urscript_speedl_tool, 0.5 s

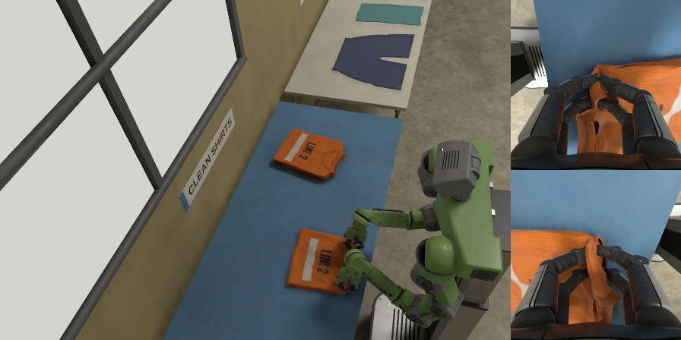R 224 1855 1054, -12 99 4, 95 12 -28, 1, tips 18 -11 144, 18 6 142, -18 8 143, -18 -9 144. L 162 1855 847, -12 99 4, -95 -13 28, 0, tips 18 11 144, 18 -5 142, -18 -9 143, -18 8 143. Base. Camera 2710, -10 76 64, 99 13 0

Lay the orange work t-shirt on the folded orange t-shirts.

speedl(in_tool([0.000, -0.045, -0.057, 0.12, 0.00, 0.00]), a=5) # right
rq_move(255) # right
set_thumb([0.000, 0.000, 0.000]) # right
set_index([0.000, 0.000, 0.000]) # right
set_middle([0.000, 0.000, 0.000]) # right
set_ring([0.000, 0.000, 0.000]) # right
speedl(in_tool([0.000, 0.047, -0.057, -0.12, 0.00, 0.00]), a=5) # left
rq_move(255) # left
set_thumb([0.000, 0.000, 0.000]) # left
set_index([0.000, 0.000, 0.000]) # left
set_middle([0.000, 0.000, 0.000]) # left
set_ring([0.000, 0.000, 0.000]) # left
set_base([0.000, 0.000, 0.000])
